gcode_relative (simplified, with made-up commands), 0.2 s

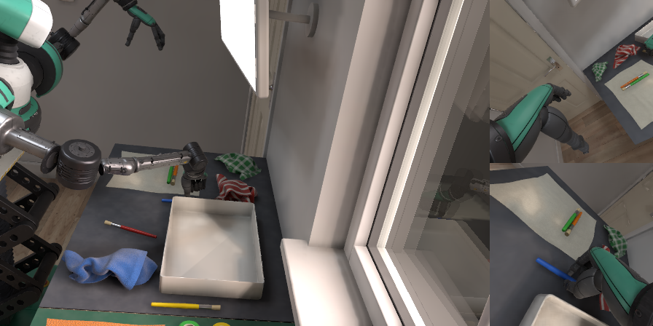R 603 -18 16, 2 -6 -100, 0 100 -6, 1, tips 15 35 124, 16 59 126, 7 44 67, -10 40 59, -21 40 54. L 392 433 380, 0 0 -100, -100 0 0, 96, tips 15 12 123, 21 -106 124, 4 -106 125, -13 -107 122, -28 -104 102. Base. Camera 620 -1323 808, 10 89 -44, 99 -5 13

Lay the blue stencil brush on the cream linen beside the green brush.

T1 G91 G1 X0.1 Y0.7 Z7.7 A0.0 B0.0 C0.0 S0.0
T1 M100 (middle) 0.0 0.0 -0.9
T1 M100 (ring) 0.1 0.9 -1.6
T1 M100 (little) 0.1 0.0 -1.5
